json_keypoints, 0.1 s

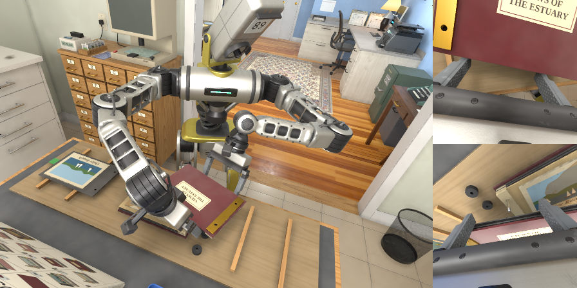R 521 -120 90, -32 28 -91, -67 -74 1, 110. L 395 -7 90, 31 -28 -91, -67 -74 0, 110. Base. Camera 912 -96 626, -80 10 -59, 6 99 9
{"right": {"points": [558.9, -153.6, 198.7, 564.5, -71.9, 89.6, 477.0, -167.9, 90.6]}, "left": {"points": [357.9, 26.9, 198.6, 351.5, -55.2, 89.8, 438.7, 41.1, 89.6]}, "base": [0.0, 0.0, 0.000]}

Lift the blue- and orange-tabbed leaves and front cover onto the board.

{"right": {"points": [560.4, -123.7, 199.2, 574.4, -41.7, 91.1, 477.5, -127.9, 91.0]}, "left": {"points": [383.9, 75.5, 199.6, 369.6, -6.8, 91.7, 467.2, 79.1, 91.6]}}
